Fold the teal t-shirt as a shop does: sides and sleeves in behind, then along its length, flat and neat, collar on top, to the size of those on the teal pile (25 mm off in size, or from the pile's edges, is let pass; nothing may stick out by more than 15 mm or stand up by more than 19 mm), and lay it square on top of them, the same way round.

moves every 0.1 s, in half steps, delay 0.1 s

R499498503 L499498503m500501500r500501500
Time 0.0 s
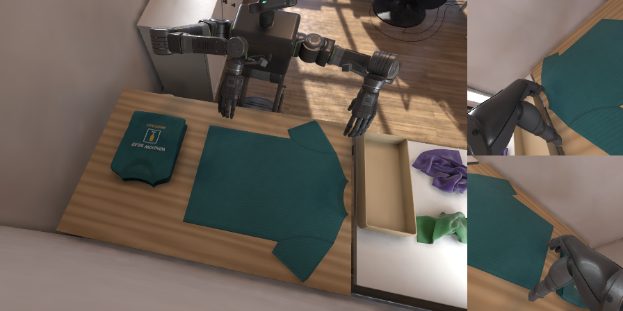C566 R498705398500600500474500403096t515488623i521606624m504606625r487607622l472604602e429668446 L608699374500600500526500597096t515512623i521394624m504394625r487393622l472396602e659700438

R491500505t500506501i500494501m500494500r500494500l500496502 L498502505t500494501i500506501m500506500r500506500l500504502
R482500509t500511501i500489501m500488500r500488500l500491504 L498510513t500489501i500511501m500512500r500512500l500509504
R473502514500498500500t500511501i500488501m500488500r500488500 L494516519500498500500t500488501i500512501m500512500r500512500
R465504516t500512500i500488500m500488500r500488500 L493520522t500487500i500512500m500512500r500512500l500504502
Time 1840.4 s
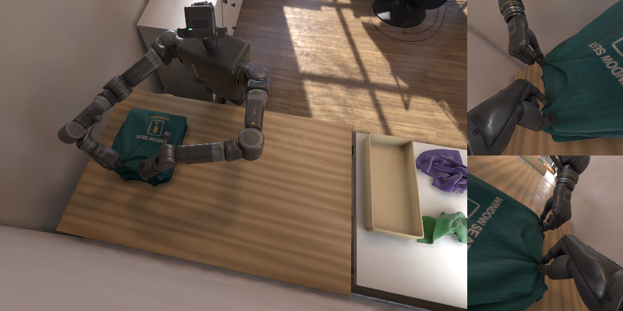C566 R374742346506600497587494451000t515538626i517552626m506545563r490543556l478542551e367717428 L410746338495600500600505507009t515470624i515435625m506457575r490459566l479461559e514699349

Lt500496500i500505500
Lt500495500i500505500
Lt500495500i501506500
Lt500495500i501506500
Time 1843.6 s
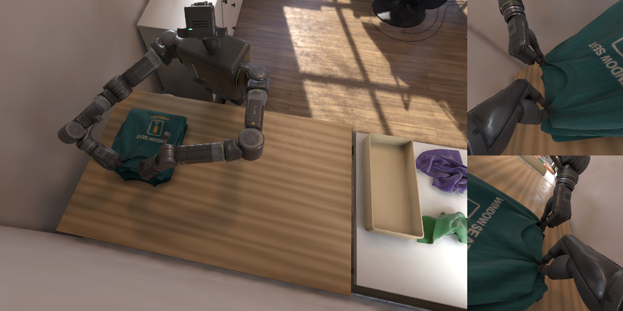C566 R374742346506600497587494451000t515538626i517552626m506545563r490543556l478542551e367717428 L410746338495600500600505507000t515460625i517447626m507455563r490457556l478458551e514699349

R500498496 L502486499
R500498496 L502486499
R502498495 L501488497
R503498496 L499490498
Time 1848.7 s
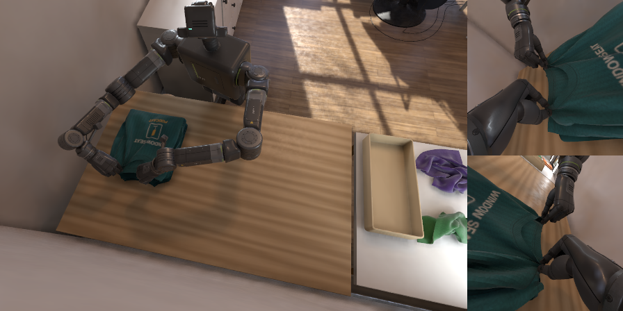C566 R372746340505600497586494449000t515538626i517552626m506545563r490543556l478542551e372713422 L409746333495600499599505511000t515460625i517447626m507455563r490457556l478458551e513698349

R502500504
hold
hold
hold
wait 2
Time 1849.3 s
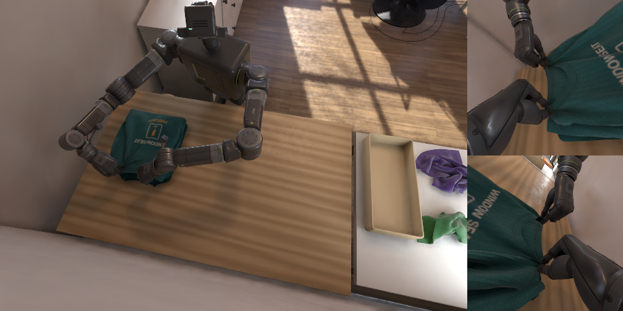C566 R372746340504600498585495448000t515538626i517552626m506545563r490543556l478542551e372713422 L409746333495600500599505511000t515460625i517447626m507455563r490457556l478458551e513698349

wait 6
R500498504500502500500 L502498504500498500500
R500498504500504500500t500509497i500495498m500500502r500499502l500499501 L504498503500496500500t500495498i500505498m500500502r500501502l500501501
R498498505t500496499i499508501m500499507r500497504l501497503 L504498503t500506499i499494499m500501507r500501504l501502505
R498498505500502500500t500487499i498517500m500500508r500498508l501498507 L504498503500498500500t500514499i498483500m500500508r500502508
R499498507500504500500t500486499i498518500m500500506r500499505l501499505 L504498503500496500500t500516500i499484500m500501508l501501507
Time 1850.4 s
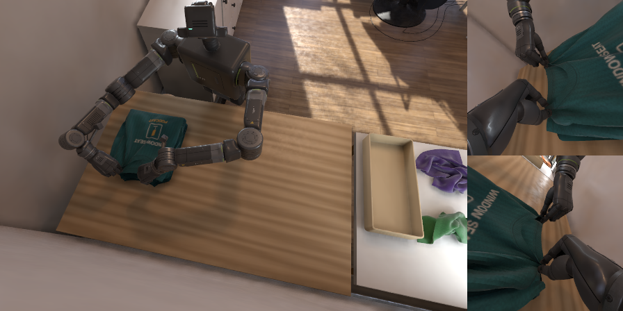C566 R372746341504600498585495447000t515537626i517552626m506544565r490542558l478541552e371714423 L410746333495600500599505513000t515461625i516446626m507456565r490458558l478459552e513698349

R499496507t500488499i499516498m500500505r500500503l500500503 L504498503i499488500r500500504
R497496506498504501500t500495499i500507499m500499504r500500502l500500502 L505498504500496500500t500505500i500496499m500501503r500500502
R498498505r500500502 Li500499500r500500502
R499500507500504500500r500500502l500500502 L505498502498498501500
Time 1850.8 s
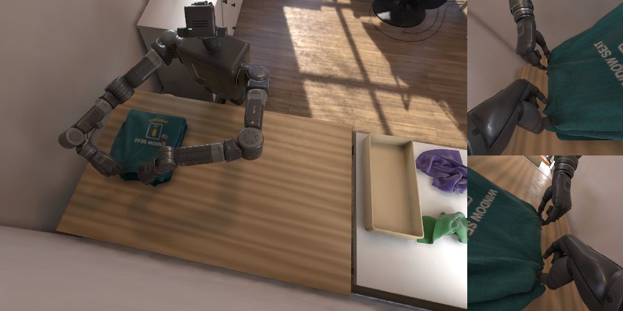C566 R371746341504600497583495445019t515524624i515571625m506544573r490540563l478539557e370715425 L410747334495600500599505516017t515476624i515430625m507457573r490459564l479461559e514697349

R497498506r500500502 L505498502500496500500
R497496506500504500500 L505498504500496500500i500501500
R497496506 L505498504
R497498506500502500500e494496506 L506498503500498500500
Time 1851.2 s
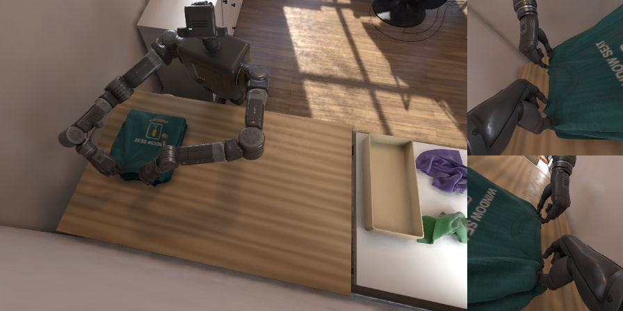C566 R370746342504600497582495442019t515524624i515571625m506543574r490540566l478539559e368716426 L411747334495600499598505518017t515476624i515430626m507457574r490459566l479461559e515697349

R497498506500502500500 L506498503500496500500
R497496506500504500500 L506498503
R498496508 L505496502500498500500
R496496509500502500500 L505496502500496500500
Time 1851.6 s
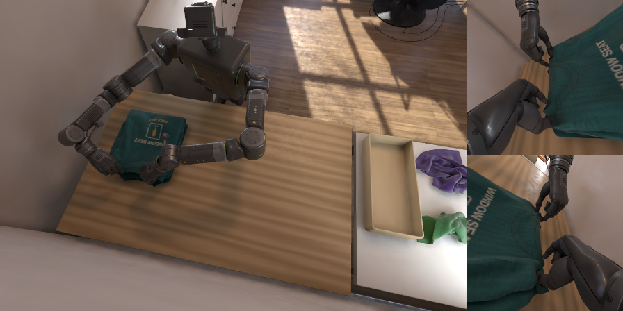C566 R369746343504600497580495441019t515524624i515571625m506543574r490540566l478539559e366716428 L412747334495600499598505520017t515476624i515430626m507457574r490459566l479461559e516697349

R497496506500502500500 L506496503
hold
hold
hold
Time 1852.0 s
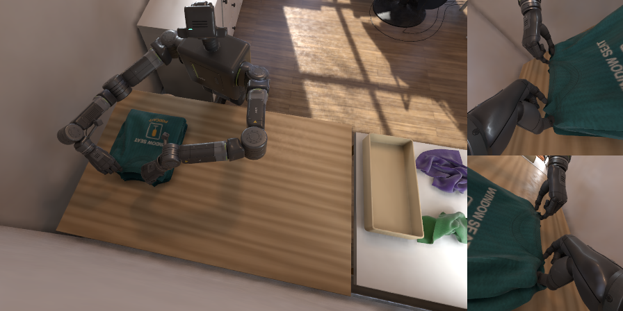C566 R368746344504600497580495440019t515524624i515571625m506543574r490540566l478539559e366717429 L413746334495600499597505522017t515476624i515430626m507457574r490459566l479461559e517696349

hold
R502498504
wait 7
R501486502500502500500 L503488501500496500500
R501476502500506500500 L503476501500494500500
R502470504498506501500 L501470502500494500500e497480504
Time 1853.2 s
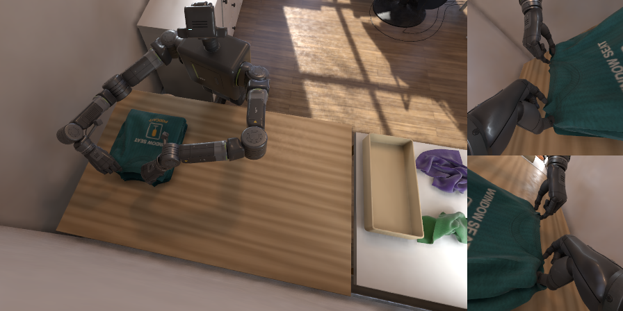C566 R368745344504600497579495439019t515524624i515571625m506543574r490540566l478539559e365717429 L413745334495600499597505523017t515476624i515430626m507457574r490459566l479461559e517696349

R500468504500506500500 L502470504500494500500
R499466503500508500500 L501466502500494500500
R501468502500510500500 L503468501500492500500
R502468504501514502500 L504468503499488498500
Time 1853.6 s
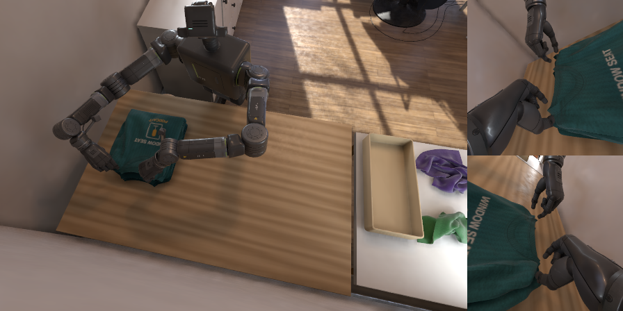C566 R368738344504600497575495434019t515523624i515571625m506543574r490540566l478539559e364714430 L413739334495600499596505528017t515476624i515430626m507457574r490459566l479461559e517692350

R501466506504516503500 L505466504501484497500
R499466512505518504500 L506466508502482495500
R499466514505520504500 L508466511502480495500
R498466517504520503500 L508468516502480495500
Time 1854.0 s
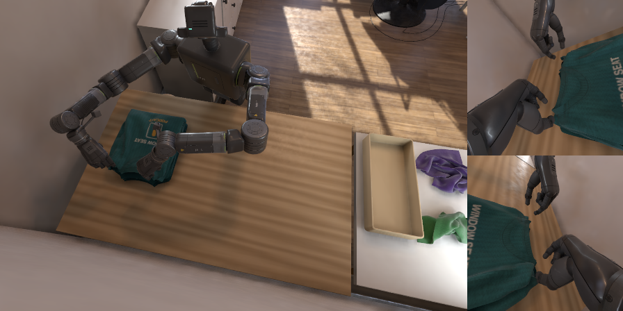C566 R367731346501600500565499424019t515523624i515571625m506543574r490540566l478539559e362712433 L414731336498600499591502541017t515476624i515430626m507457574r490459566l479461559e516685351

R497466520504520503500 L509468518503480496500e494466510
R499468523505522504500 L510468519504480495500
R500468525505522504500 L512468523503480494500
R498470526505522504500 L513472525502478495500
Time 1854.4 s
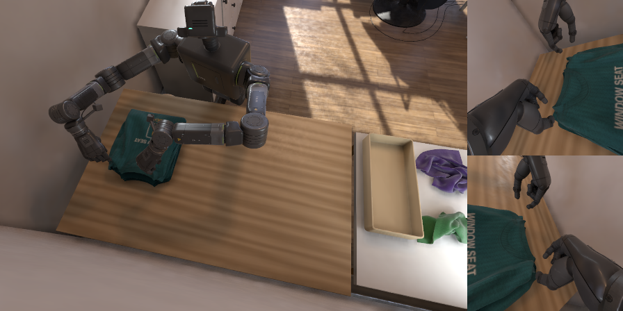C566 R367725350499600502554502416019t515523624i515571625m506543574r490540566l478539559e359710436 L416725339501600502585498553017t515476624i515431626m507457574r490459566l479461559e516679353

R498472526505522502500 L511470526502478495500
R501472527505520502500 L511472526504480495500
R500472530505520502500 L511472526504480495500
R502474533505520502500 L513474529503480496500
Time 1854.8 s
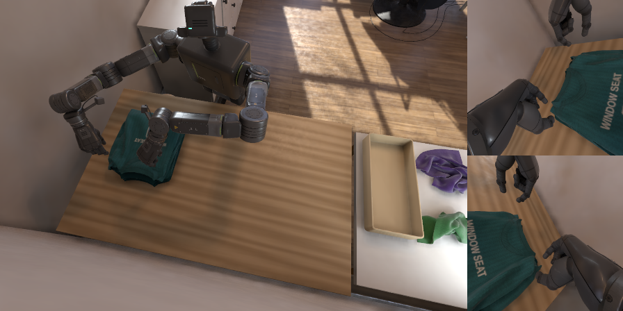C566 R366719356498600506540506408019t515523624i515571625m506543574r490540566l478539559e356708440 L418720344504600504575494566017t515476624i515431626m507457574r490459566l479461559e515674355

R503476535505520502500 L513474534503482496500
R503476535504520503500 L512476535504482495500
R503478535503518501500e487488523 L512478535504482498500e492474515
R502482533504516500500e487488523 L512480535504484498500e494474514
